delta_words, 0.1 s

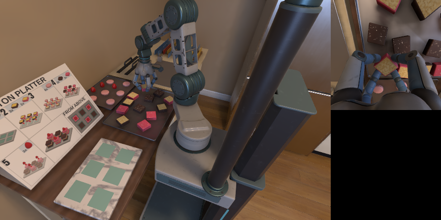R -90 587 882, 0 100 0, -92 0 -40, 44, tips 0 -31 157, 32 0 157, 0 32 157, -31 0 157. Base. Camera 645, 3 66 75, 100 -5 0

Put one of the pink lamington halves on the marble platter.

R left 17 up 12 near 51 ccw 3 close 15t500505498i492500497m500491497r508500497 B500500500
